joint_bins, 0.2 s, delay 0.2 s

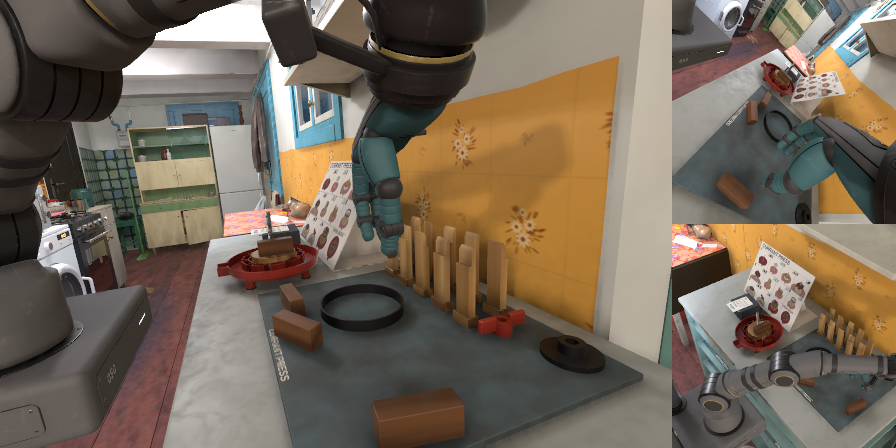R joints 43 50 3 41 31 107 -116, 466 -246 216, 0 0 -100, 18 98 0, 36, tips 13 15 105, 18 63 105, 4 64 106. Torso joints 562. Base. Camera 353 -484 282, 29 93 -20, 95 -31 -8

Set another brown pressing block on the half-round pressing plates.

129 120 128 152 127 111 115 117 128 128 128 128 129 128 128 128 128 128 128 128 128
